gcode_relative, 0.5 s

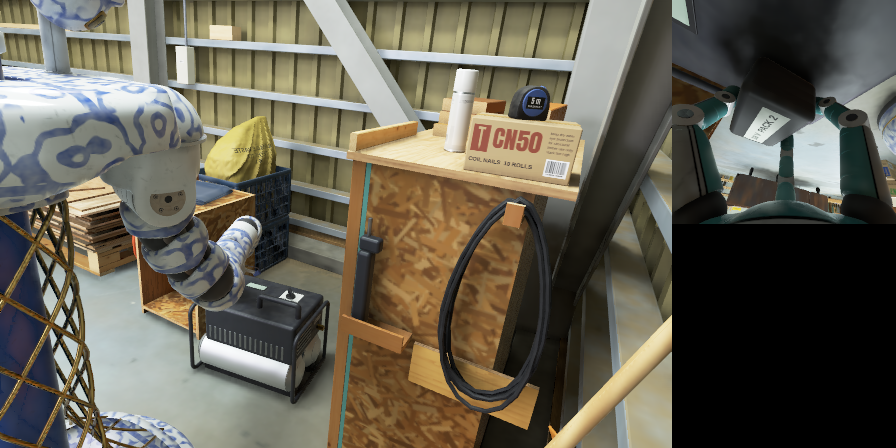R 715 213 365, -7 37 -93, -99 -15 2, 72, tips 0 -58 146, 29 22 150, -30 23 149. Camera -381 -831 1201, 83 44 -34, 49 -87 8

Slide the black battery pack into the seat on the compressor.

G91 G1 X4.4 Y-26.8 Z-0.2 A0.0 B0.0 C0.0 S57.0
